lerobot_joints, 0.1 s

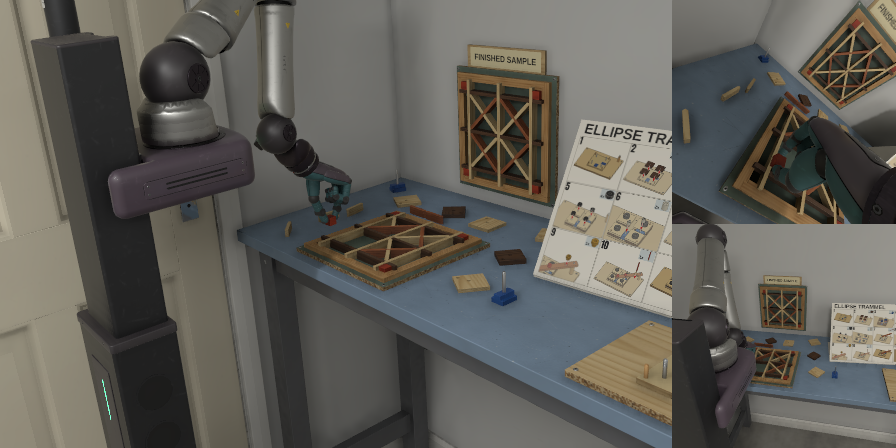R joints -19 57 -9 139 1 -53 13, 381 54 956, 3 0 -100, 100 5 3, 5, tips 15 32 124, 16 59 125, 7 45 63, -10 42 57, -22 41 51. Torso joints 888. Base. Camera -475 -1225 1508, 53 78 -35, 81 -59 -8
{"j1.pos": -19.3, "j2.pos": 56.8, "j3.pos": -9.2, "j4.pos": 138.5, "j5.pos": 1.2, "j6.pos": -53.1, "j7.pos": 12.9, "grip.pos": 6, "thumb_x.pos": 14.8, "thumb_y.pos": 31.6, "thumb_z.pos": 123.8, "index_x.pos": 15.7, "index_y.pos": 59.1, "index_z.pos": 125.1, "middle_x.pos": 6.7, "middle_y.pos": 44.9, "middle_z.pos": 63.2, "ring_x.pos": -10.4, "ring_y.pos": 42.1, "ring_z.pos": 56.6, "little_x.pos": -21.5, "little_y.pos": 40.8, "little_z.pos": 51.2, "t1.pos": 887.9, "forward.pos": 0.0, "left.pos": 0.0, "turn_left.pos": 0.0}

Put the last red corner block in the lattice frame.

{"j1.pos": -23.1, "j2.pos": 61.2, "j3.pos": -6.0, "j4.pos": 139.4, "j5.pos": 9.8, "j6.pos": -57.5, "j7.pos": 14.0, "grip.pos": 0, "thumb_x.pos": 16.9, "thumb_y.pos": 46.7, "thumb_z.pos": 119.4, "index_x.pos": 17.8, "index_y.pos": 44.9, "index_z.pos": 120.0, "middle_x.pos": 6.6, "middle_y.pos": 44.8, "middle_z.pos": 63.1, "ring_x.pos": -10.6, "ring_y.pos": 42.3, "ring_z.pos": 56.4, "little_x.pos": -21.0, "little_y.pos": 40.8, "little_z.pos": 51.1, "t1.pos": 887.9, "forward.pos": 0.0, "left.pos": 0.0, "turn_left.pos": 0.0}
